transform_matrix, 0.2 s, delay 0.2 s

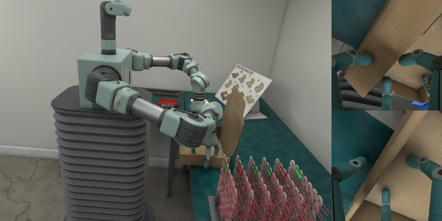R 479 -119 18, 1 -3 -100, 0 100 -3, 78, tips 0 -46 147, 40 24 146, -42 22 147. L 454 90 74, 4 -13 -99, 90 -43 9, 47, tips 0 30 132, 29 -18 132, -26 -15 133. Base. Camera 288 -1049 661, 0 91 -41, 100 3 7
right matrix: -1.000 0.005 0.006 0.479 0.005 0.999 -0.034 -0.119 -0.006 -0.034 -0.999 0.018; gripper: 0.078; thumb: 0.000 -0.046 0.147; index: 0.040 0.024 0.146; middle: -0.042 0.022 0.147
left matrix: 0.434 0.900 0.043 0.454 0.896 -0.426 -0.127 0.090 -0.096 0.094 -0.991 0.074; gripper: 0.047; thumb: 0.000 0.030 0.132; index: 0.029 -0.018 0.132; middle: -0.026 -0.015 0.133
base: 0.000 0.000 0.000

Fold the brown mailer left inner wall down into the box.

right matrix: -1.000 0.013 0.002 0.479 0.013 0.999 -0.052 -0.121 -0.003 -0.052 -0.999 0.008; gripper: 0.084; thumb: 0.000 -0.047 0.147; index: 0.043 0.032 0.147; middle: -0.044 0.021 0.148
left matrix: 0.340 0.939 0.050 0.457 0.937 -0.334 -0.104 0.084 -0.081 0.082 -0.993 0.059; gripper: 0.040; index: 0.021 -0.010 0.131
